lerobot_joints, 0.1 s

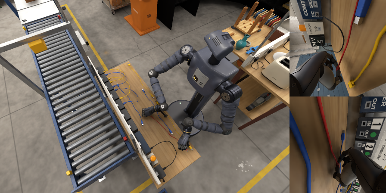R joints 56 18 -92 91 2 -100 47, 554 -124 3, 18 -74 -65, 97 23 0, 1, tips 17 35 106, 19 59 108, 7 43 65, -10 41 57, -21 41 52. L joints 4 31 -28 121 -28 -94 10, 452 342 34, 0 76 -65, -100 0 0, 2, tips 18 -34 106, 19 -58 108, 7 -45 65, -10 -42 57, -22 -41 52. Torso joints 766. Base. Camera 807 352 1227, -24 -43 -87, -85 52 -2
{"right_j1.pos": 56.4, "right_j2.pos": 17.6, "right_j3.pos": -91.8, "right_j4.pos": 91.3, "right_j5.pos": 1.9, "right_j6.pos": -100.4, "right_j7.pos": 46.5, "right_grip.pos": 1, "right_thumb_x.pos": 17.5, "right_thumb_y.pos": 35.1, "right_thumb_z.pos": 105.7, "right_index_x.pos": 18.9, "right_index_y.pos": 58.5, "right_index_z.pos": 107.9, "right_middle_x.pos": 6.5, "right_middle_y.pos": 43.5, "right_middle_z.pos": 64.7, "right_ring_x.pos": -9.7, "right_ring_y.pos": 40.9, "right_ring_z.pos": 57.4, "right_little_x.pos": -21.5, "right_little_y.pos": 40.5, "right_little_z.pos": 52.1, "left_j1.pos": 4.1, "left_j2.pos": 31.0, "left_j3.pos": -28.1, "left_j4.pos": 120.9, "left_j5.pos": -28.3, "left_j6.pos": -94.4, "left_j7.pos": 10.0, "left_grip.pos": 2, "left_thumb_x.pos": 17.7, "left_thumb_y.pos": -34.5, "left_thumb_z.pos": 106.4, "left_index_x.pos": 18.6, "left_index_y.pos": -58.1, "left_index_z.pos": 108.1, "left_middle_x.pos": 6.6, "left_middle_y.pos": -44.8, "left_middle_z.pos": 65.0, "left_ring_x.pos": -9.9, "left_ring_y.pos": -42.3, "left_ring_z.pos": 57.5, "left_little_x.pos": -21.9, "left_little_y.pos": -41.4, "left_little_z.pos": 52.3, "t1.pos": 765.7, "forward.pos": 0.0, "left.pos": 0.0, "turn_left.pos": 0.0}

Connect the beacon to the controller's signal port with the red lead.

{"right_j1.pos": 57.8, "right_j2.pos": 19.4, "right_j3.pos": -91.1, "right_j4.pos": 95.9, "right_j5.pos": 2.4, "right_j6.pos": -101.2, "right_j7.pos": 44.6, "right_grip.pos": 0, "right_thumb_x.pos": 18.4, "right_thumb_y.pos": 43.1, "right_thumb_z.pos": 101.6, "right_index_x.pos": 20.3, "right_index_y.pos": 49.2, "right_index_z.pos": 103.1, "right_middle_x.pos": 6.5, "right_middle_y.pos": 43.9, "right_middle_z.pos": 63.3, "right_ring_x.pos": -9.7, "right_ring_y.pos": 41.1, "right_ring_z.pos": 57.1, "right_little_x.pos": -21.2, "right_little_y.pos": 40.6, "right_little_z.pos": 51.7, "left_j1.pos": 4.5, "left_j2.pos": 32.4, "left_j3.pos": -27.3, "left_j4.pos": 124.2, "left_j5.pos": -26.0, "left_j6.pos": -94.8, "left_j7.pos": 7.4, "left_grip.pos": 0, "left_thumb_x.pos": 18.4, "left_thumb_y.pos": -39.0, "left_thumb_z.pos": 104.5, "left_index_x.pos": 19.5, "left_index_y.pos": -53.2, "left_index_z.pos": 106.1, "left_middle_x.pos": 6.6, "left_middle_y.pos": -44.8, "left_middle_z.pos": 64.0, "left_ring_x.pos": -9.9, "left_ring_y.pos": -42.6, "left_ring_z.pos": 56.4, "left_little_x.pos": -20.9, "left_little_y.pos": -40.6, "left_little_z.pos": 52.1, "t1.pos": 765.7, "forward.pos": 0.2, "left.pos": 0.0, "turn_left.pos": 0.0}
